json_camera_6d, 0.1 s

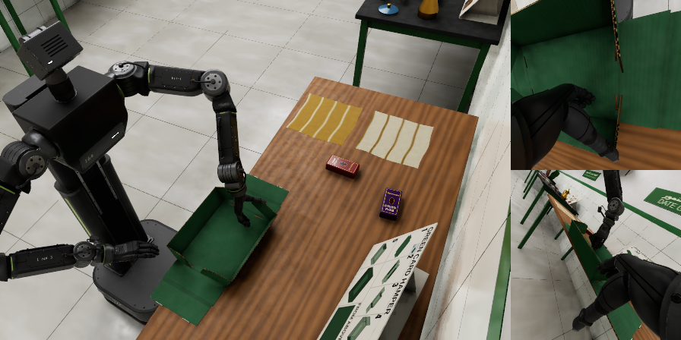R -375 288 1410, 45 49 75, 84 -52 -15, 81, tips 13 -10 103, 17 89 104, 4 90 105, -10 90 102, -23 86 87. L 0 147 1481, 80 43 42, 58 -73 -35, 81, tips 12 11 103, 18 -89 104, 3 -90 106, -10 -90 102, -23 -87 86. Base. Camera 2075, -7 -66 -75
{"right": {"position": [-0.375, 0.288, 1.410], "rotation": [-0.316, -0.694, 0.647, 0.837, -0.525, -0.154], "gripper": 0.081, "thumb": [0.013, -0.010, 0.103], "index": [0.017, 0.089, 0.104], "middle": [0.004, 0.090, 0.105], "ring": [-0.010, 0.090, 0.102], "little": [-0.023, 0.086, 0.087]}, "left": {"position": [0.000, 0.147, 1.481], "rotation": [-0.154, -0.526, 0.836, 0.585, -0.731, -0.352], "gripper": 0.081, "thumb": [0.012, 0.011, 0.103], "index": [0.018, -0.089, 0.104], "middle": [0.003, -0.090, 0.106], "ring": [-0.010, -0.090, 0.102], "little": [-0.023, -0.087, 0.086]}, "base": [0.000, 0.000, 0.000]}

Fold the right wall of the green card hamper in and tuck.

{"right": {"position": [-0.375, 0.288, 1.410], "rotation": [-0.316, -0.694, 0.647, 0.837, -0.525, -0.155], "gripper": 0.081, "thumb": [0.013, -0.010, 0.104], "index": [0.018, 0.089, 0.105], "middle": [0.003, 0.090, 0.105], "ring": [-0.010, 0.090, 0.102], "little": [-0.023, 0.088, 0.086]}, "left": {"position": [-0.006, 0.148, 1.489], "rotation": [-0.150, -0.526, 0.837, 0.586, -0.729, -0.353], "gripper": 0.081, "thumb": [0.012, 0.011, 0.103], "index": [0.018, -0.089, 0.104], "middle": [0.003, -0.090, 0.106], "ring": [-0.011, -0.090, 0.102], "little": [-0.024, -0.088, 0.085]}, "base": [0.000, 0.000, 0.000]}
